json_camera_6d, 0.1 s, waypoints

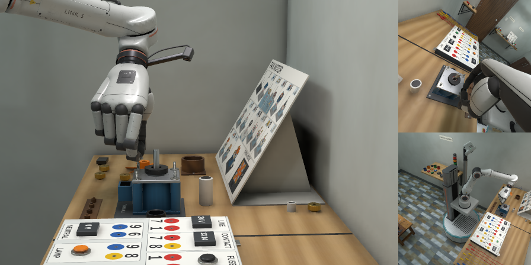R -125 56 1258, 1 98 19, -12 19 -97, 0, tips 24 51 154, 26 80 156, 9 63 91, -14 60 82, -31 58 74. Base. Camera 390, 0 -98 -19
{"arm": {"position": [-0.125, 0.056, 1.258], "rotation": [0.993, 0.017, -0.119, -0.120, 0.194, -0.974], "gripper": 0.000, "thumb": [0.024, 0.051, 0.154], "index": [0.026, 0.080, 0.156], "middle": [0.009, 0.063, 0.091], "ring": [-0.014, 0.060, 0.082], "little": [-0.031, 0.058, 0.074]}, "base": [0.000, 0.000, 0.000]}

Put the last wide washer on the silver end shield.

{"arm": {"position": [-0.125, 0.059, 1.259], "rotation": [0.993, 0.017, -0.119, -0.120, 0.194, -0.974], "gripper": 0.000, "thumb": [0.025, 0.054, 0.153], "index": [0.027, 0.078, 0.154], "middle": [0.009, 0.063, 0.091], "ring": [-0.014, 0.061, 0.081], "little": [-0.029, 0.057, 0.075]}, "base": [0.000, 0.000, -0.001]}
